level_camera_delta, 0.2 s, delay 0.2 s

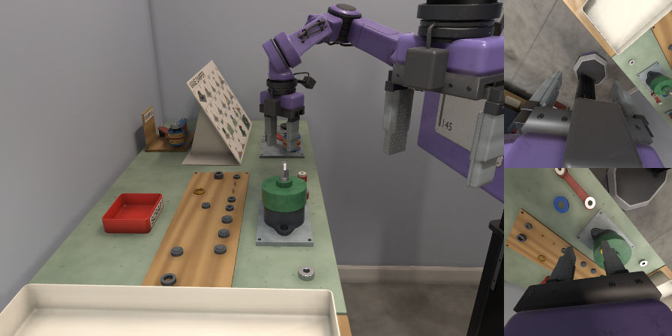R 62 336 903, 0 100 0, 76 0 -65, 50. L 189 167 396, 0 100 -1, -51 1 86, 94. Base. Camera 500, -1 41 91, 100 3 0

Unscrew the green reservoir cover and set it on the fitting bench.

R501516416500513500500 L500500500500500500500 B500500500
